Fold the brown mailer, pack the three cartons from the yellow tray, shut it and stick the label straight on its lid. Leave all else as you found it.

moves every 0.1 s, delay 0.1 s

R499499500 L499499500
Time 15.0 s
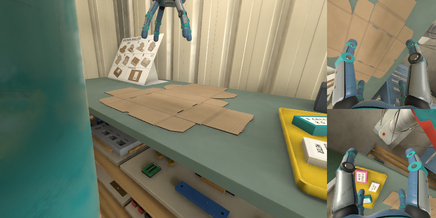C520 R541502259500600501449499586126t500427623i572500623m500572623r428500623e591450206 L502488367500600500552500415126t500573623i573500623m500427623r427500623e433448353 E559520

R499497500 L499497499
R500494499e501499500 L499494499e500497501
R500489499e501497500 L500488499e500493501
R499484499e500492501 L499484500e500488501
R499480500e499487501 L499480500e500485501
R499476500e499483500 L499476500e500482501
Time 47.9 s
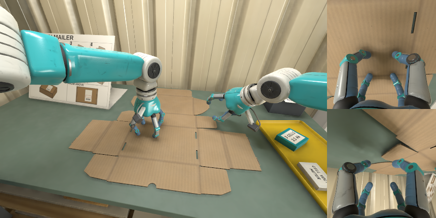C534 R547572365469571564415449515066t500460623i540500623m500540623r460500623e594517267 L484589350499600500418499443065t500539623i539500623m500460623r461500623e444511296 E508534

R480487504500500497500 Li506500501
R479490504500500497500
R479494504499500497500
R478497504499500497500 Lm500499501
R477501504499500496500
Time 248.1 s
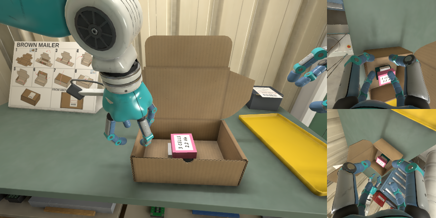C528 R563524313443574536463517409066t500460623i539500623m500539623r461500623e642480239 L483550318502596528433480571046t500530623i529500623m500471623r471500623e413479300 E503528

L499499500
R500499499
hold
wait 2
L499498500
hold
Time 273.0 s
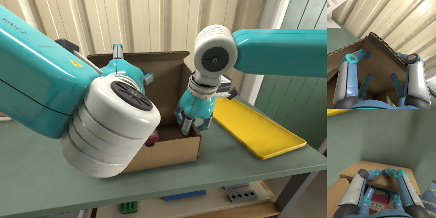C530 R517562335492596527448519417012t500489623i511500622m500514623r487500621e590508299 L476529332480509598497400509067t500542624i540500623m500461623r461500623e428482284 E489530

Rt499514493i484503491m497477485r519503488 L497533509492499499500
Rt499514492i484503490m497477484r519503487 L496528512493499500500t500486498
Rt499514492i484504490m497477485r519503487 L497516507t500484498
Rt499514492i484504490m496477484r519503487 Lt500489498
Rt499514492i484504490m496477484r519503487
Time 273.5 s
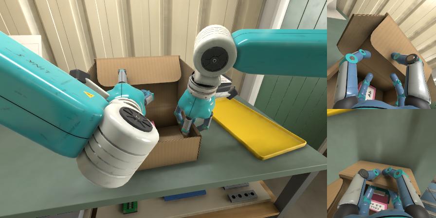C530 R517561335493596527448519417012t500489623i511500622m500514622r487500621e590508299 L475539335480517597496401516060t500534623i540500623m500461623r461500623e428487283 E489530

Rt499513492i484504490m496477484r519503487 Lt500496499
Rt499508496i491502495m498487493r511502494 L495497492498499499500t500500499i502500500m500498500r497500500
Rt500501500i499500500m500499500r501500500 L487492474495498497500t500502500
Rt500499500i501500500m500501500r499500500 L482486465491496494500t500504500m500498500r498500500
Rt500497500i503500500m500503500r498500500 L484482472485494489500t500504501
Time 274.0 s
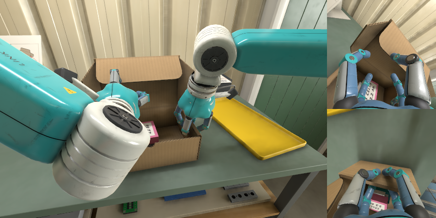C530 R517561335493596527448519416016t500487624i512500623m500516623r485500622e590508299 L470536325478527594489404525063t500536622i541500623m500459623r459500623e422485283 E489530

R501491496t500496499i503500499m500503499r497500499 L489481483481492486500t500504500
R502475491t500492500i508500500m500507500r493500500 L491481489480492484500t500504501
R506463487t500482499i518500500m500517500r481500501 L492482491481492484500t500503500
R510460486t500477499i524500500m500523500r475500501 L493481492481492485500t500502500
R513460486t500480499i522500500m500519500r478500501 L494482494480492485500
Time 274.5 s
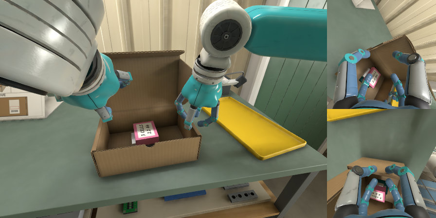C530 R519549330492596527449519416048t500469623i528500623m500531623r470500623e594502301 L466528319479561576461423550068t500541623i542500623m500459623r459500623e408480281 E489530

R516461486498500500500t500489500i514500500r489500500 L494482495480492484500
R515461489496501501500 L493483495480492484500
R511459493492501503500r499500500 L494483495480492485500
R505457497489501505500 L494483495480492485500e484493493
R500457502486501507500 L493483496481492484500
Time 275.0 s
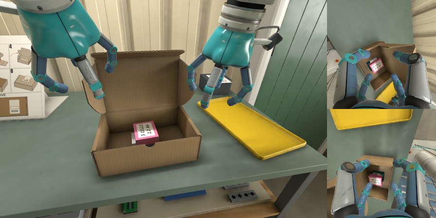C530 R525525325487598514447505415070t500458623i541500623m500542623r458500623e600492301 L462519316494590543432465565069t500541623i542500623m500459623r459500623e397476277 E489530

R495458507484501507500 L493483498481492484500
R492460512484501507500 L493483499480493484500
R489465519486501506500 L493483503480493484500
R487474527490501505500 L493483508480492485500
R485482534494500503500e476480510 L494483519483493487500
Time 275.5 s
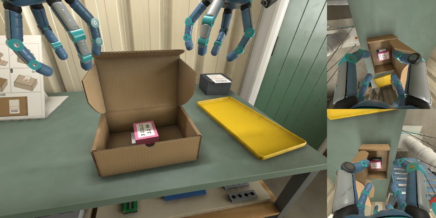C530 R520508333476597492447480418070t500458623i541500623m500542623r458500623e593484306 L459511317517598512420506560069t500541623i542500623m500459623r459500623e392476274 E489530

R485489538498500501500e473477510 L495485535487495490500
R485493539 L496487548492497494500
R485495539 L498490554
R488495532 L499493545
R494496516 L500496523
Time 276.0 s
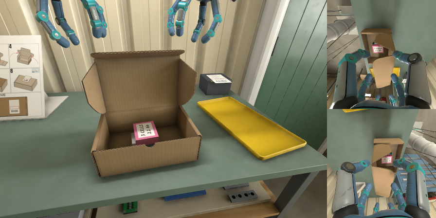C530 R512505352475596489448477418070t500458623i541500623m500542623r458500623e576475310 L458506340527596499419523554069t500541623i542500623m500459623r459500623e407472281 E489530

L499498505
hold
hold
hold
hold
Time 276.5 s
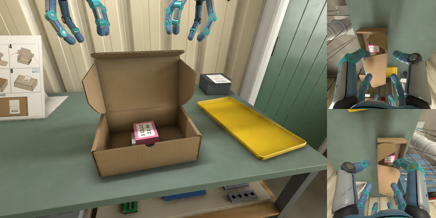C530 R512505354475596489447478418070t500458623i541500623m500542623r458500623e575474310 L457506341526596500419522554069t500541623i542500623m500459623r459500623e408471281 E489530

R500499499 L500499499
hold
hold
hold
R500509498 L501508498
R500519497 L501517498
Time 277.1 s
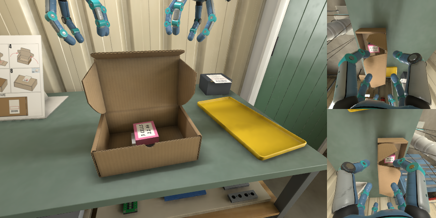C530 R512508354475596490447478418070t500458623i541500623m500542623r458500623e575475311 L458509341526596500419522554069t500541623i542500623m500459623r459500623e408472281 E489530

R500523496 L500522498
R499522496 L500522498
R499522496 L500522498
R499522496 L500521498
R500524497 L500521498
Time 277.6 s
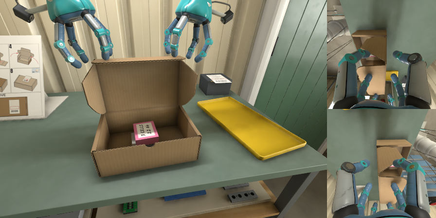C530 R511519352475596489447477418071t500458623i541500623m500542623r458500623e577483310 L457520341526597500419522554069t500541623i542500623m500459623r459500623e407479281 E489530

R498522497 L502520498
R489514494 L512512499
R481506490 L520504499
R487503485m500497500 L518502491e503502500
R498505481 L509504483e490505495
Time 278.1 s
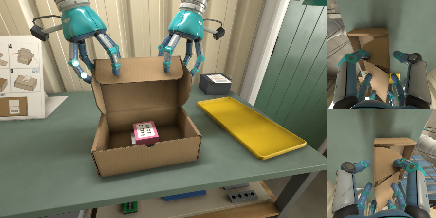C530 R506526348475596489447477418072t500458623i542500623m500543623r458500623e575487309 L463527339526597500419522554069t500541623i542500623m500459623r459500623e409483281 E489530

R503507479m500497500 L505506479500500499500i499500500e485508493
R504507479i500500501m500497501 L505507479e486508493
R504509480501500500500 L505509479501500500500
R505510481504500501500 L504510480503500501500i498500500
R505510480508500501500i499500500e521507494 L503511480507500502500
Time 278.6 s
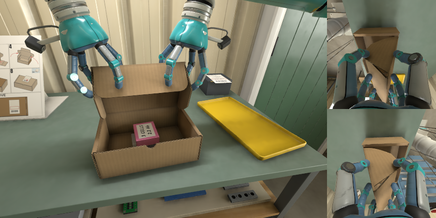C530 R509531337475597494447481417071t500458623i542500624m500542624r457500623e584493307 L466532328525597504419519555071t500543623i542500623m500459623r459500623e402487277 E489530

R506511480512500500500 L502512480511499504500t500498501
R507511481514500498500 L502512480512499507500
R507511483515501496500r503500500 L501512481512499510500
R507511486513501495500m500497499 L500510485511499510500t500498500
R506510489511501495500r505500501 L499509489509499509500i500500499
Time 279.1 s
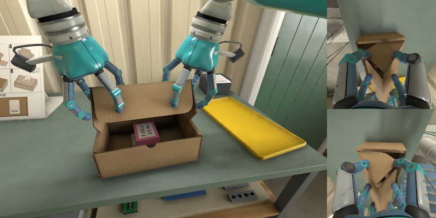C530 R511537330479596517446503416071t500458623i542500623m500543624r455500623e592495304 L466538320512596523417497556070t500541624i541500623m500458623r457500623e397489275 E489530

R504510491510502495500m500496499r506500501 L499509491507498508500t500500499i501500500r502500500
R503510491509502495500r507500500 L500509491507498508500i501500500r503500500
R503511491509502495500r508500500 L501510491507498508500t500501500m500502500
R502511491509502496500r509500500 L502510492507498507500r503500499
R502511491509502497500m500498500 L502510491507498506500
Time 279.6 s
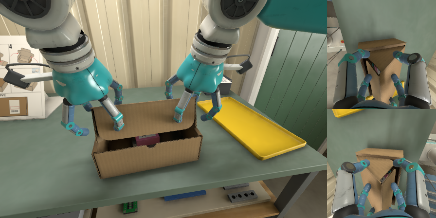C530 R513543326488593534444522420069t500458623i542500623m500541623r455500624e592498303 L466544316497593536417478551071t500542623i542500623m500457623r458500623e400491276 E489530

R502510491509501497500r510500499 L502509492507499506500m500503500
R502506494r510500499 L502505494505499504500
Rm500499500r510500499
R500500498500500499500r510500499 Lm500503500
Rr510500498 Lr499500501
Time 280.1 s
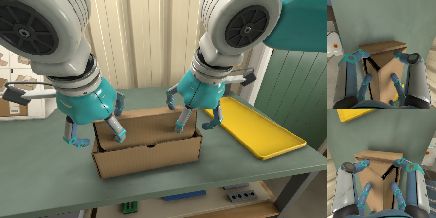C530 R514545324491590543444530423070t500458623i542500623m500541623r456500624e591500302 L466547314491590542418469548070t500542623i542500623m500458623r460500622e402493276 E489530

Rr511500498 Lm500503499
R501500498 L500499499
R506504495500499500500 L499502494m500504499
R510508491500498500500 L499506488501498500500
R511511489m500501500 L499509485
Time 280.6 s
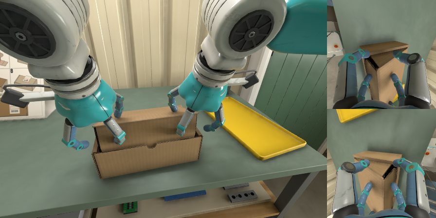C530 R516548322490590543445531423069t500458623i542500623m500540623r461500623e593501301 L466549311491590543417469546068t500542623i542500623m500460623r458500623e401494275 E489530

R508512490 L500512485m500500501
R506514492 L499514489m500498501
R504514493r503500500 L499515492
R502512496r502500500 L500512496
R500508498r501500500 L500508498
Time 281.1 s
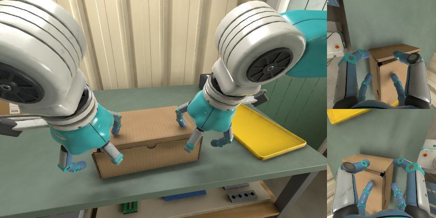C530 R518555319490590543445531422070t500458623i542500623m500541623r464500622e596505299 L466555307490590543417469546069t500542623i542500623m500459623r458500623e401499274 E489530

R500506499r499500500 L500506499
R500505499r498500501 L500504499
R500504499r497500501 L501502500
R500502500r497500501 L501502500
R500503500r496500501
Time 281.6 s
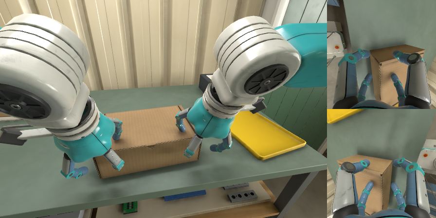C530 R518557319489590543445531423070t500458623i542500623m500541623r463500622e596506298 L466558307490590543417469546069t500542623i542500623m500459623r458500623e401500273 E489530

Rr495500501
Rr494500502
Rr494500502
R500499500r493500502 L499496499
R503484500r493500502 L496482498
R508468502r493500501 L491466497
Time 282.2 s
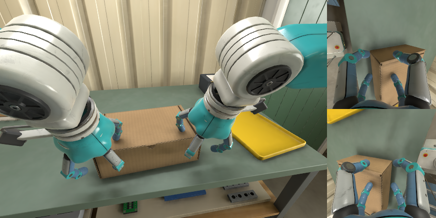C530 R520553319489590543445530422070t500458623i542500623m500541623r456500624e597505298 L465553306491590543417469546069t500542623i542500623m500459623r458500623e400499273 E489530

R516461506r499500500 L482462497
R523464510r502500499 L475465497
R527467513r503500499 L470467499
R527470513 L471470500
R517481508 L481481500
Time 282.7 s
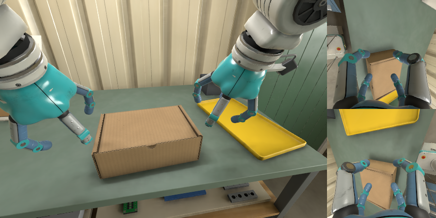C530 R532536324490590543445531422070t500458623i542500623m500541623r457500623e609491297 L451536306491590543417469546069t500542623i542500623m500459623r458500623e387487269 E489530

R506492502r501500500
hold
hold
hold
Rt500496501i508500501m500505501r493500501
Rt500486503i521500500m500515503r478500501
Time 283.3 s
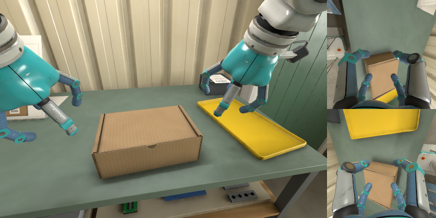C530 R532535325490590543445531422072t500457623i543500624m500542623r457500623e610490297 L450536306490590543417469546069t500542623i542500623m500459623r458500623e386486269 E489530

Rt500476501i541500493m500524501r463500496
Rt500477500i538500491m500525499r460500489
Rt500482497i529500488m500518497r470500488
Rt500492498i515500491m500509498
Rt500497499i510500493r490500493
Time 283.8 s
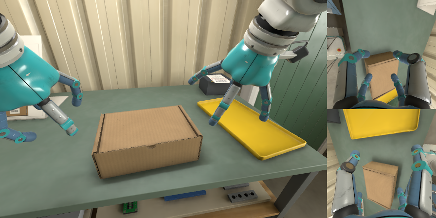C530 R532535325490590543445531422126t500428623i589500614m500571624r409500613e610490297 L450536306490590543417469546069t500542623i542500623m500459623r458500623e386486269 E489530

Rr494500495
Ri504500496 E498498
E481487
Ri501500499 E454468
Ri503500497 E429451
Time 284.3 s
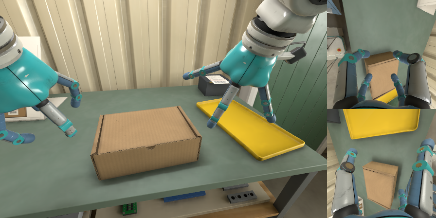C528 R529536326488590542448531420126t500427623i594500611m500573623r404500609e607490301 L448537304489590543415469543069t500542623i542500623m500459623r458500623e384486264 E487528

Ri503500497 E419444
Ri503500497 E433453
hold
hold
hold
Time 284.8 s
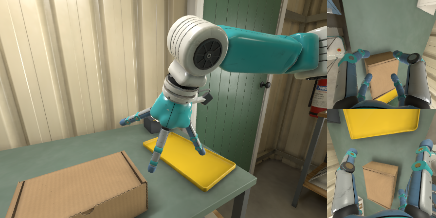C515 R495541330475590536477531408126t500427623i594500611m500573623r404500609e577495332 L426542283475590537406469513069t500542623i542500623m500459623r458500623e379491224 E468515

hold
hold
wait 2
R493503519505501503500t500508500i503500498m500493500 L497496507501497492500t500495500i495500500m500505500r505500500
R485507539509503507500t500512500m500488500 L493495514502495483500
R484509548512503508500t500511500m500489500 L490495518503494480500t500495500i495500500m500505500r505500500
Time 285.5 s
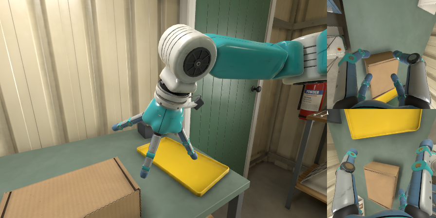C514 R492542336473587540476534409123t500432624i595500610m500568624r404500609e576497333 L424541284481591537403477509065t500539623i540500623m500461623r460500623e377492220 E467515

R487509549513502507500t500509499m500490499 L490494518504494480500t500494500i495500500m500506500r506500500
R491508550515500505500t500506500m500490500 L491493518504494480500t500494500i495500500m500506500r506500500
R495507550516500504500t500505500m500489500 L492494517503494480500t500494500i495500500m500506500r506500500
R497507551517498503500t500505500m500489500 L492495517503494480500t500494500i495500500m500506500r506500500
R500507551518497501500t500506500m500489500 L491495517504494481500t500494500i495500500m500506500r506500500
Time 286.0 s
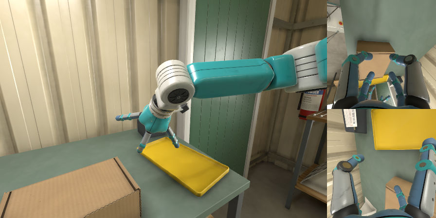C514 R486547363466571561470553421093t500445623i596500609m500551624r404500609e577501332 L420539294511590542401513497048t500531623i533500623m500469624r468500624e374496212 E467515

R504507550519495498500t500507500m500489500 L491495517504494481500t500494500i495500500m500506500r506500500
R508507549520494496500t500508500m500488500 L492495516503494482500t500494500i495500500m500506500r506500500
R511508548521492494500t500508500m500488500 L495496510502496488500t500494500i495500500m500506500r506500500
R514509547521490492500t500508500m500488500 Lt500494500i495500500m500506500r506500500
R517510542520489489500t500510500m500487500 Lt500494500i495500500m500506500r506500500
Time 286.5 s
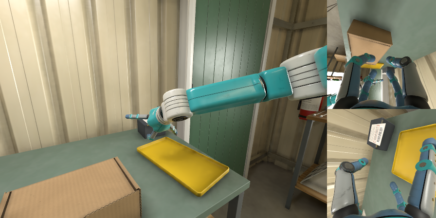C514 R490551393461546580485582445062t500457623i596500609m500533624r404500609e577504330 L416537301532582548409541490028t500520623i525500623m500478624r478500624e374500209 E467515

R518511536518489486500t500512500m500487500 Lt500494500i495500500m500506500r506500500
R519512531517488484500t500512500m500494500 Lt500494500i495500500m500506500r506500500
R518512526515489485500t500513500m500493500 Lt500494500i495500500m500506500r506500500
R513507515509493490500t500513500 Lt500494500i495500500m500506500r506500500
R505501504t500506498i499500501m500488496r501500500 Li495500499m500507499r507500499
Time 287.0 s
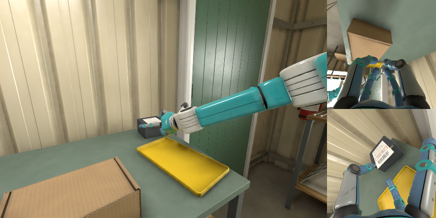C514 R499557409456535583516594469031t500476624i596500609m500521624r404500609e577507329 L416537301531582548409541490011t500511624i518500623m500486624r486500624e374500209 E467515

Rt500503499i501500500m500498499r500500499 Li494500499r506500499
Rt500502500r499500499 Li495500500
Li496500501
Li496500500
Rt500501500 Li496500500
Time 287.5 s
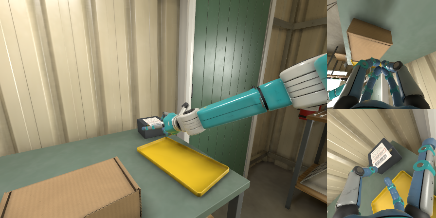C514 R499557409456534583516594470024t500481623i596500609m500518623r403500608e577506330 L416537301531582548409541490004t500509624i512500624m500491623r491500623e374500209 E467515

Rr501500501
Li498500500
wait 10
L501498499
hold
hold
hold
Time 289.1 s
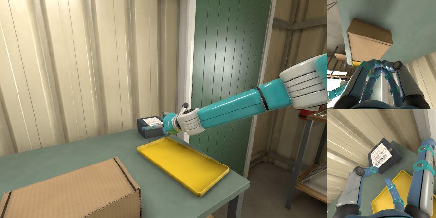C514 R499557409456534583516594470024t500481623i595500609m500518623r404500609e577506330 L416537301531582548409541490004t500509624i509500624m500491623r491500623e374500209 E467515

R498501506
R495504513
R493505516
R493505516
R493504516
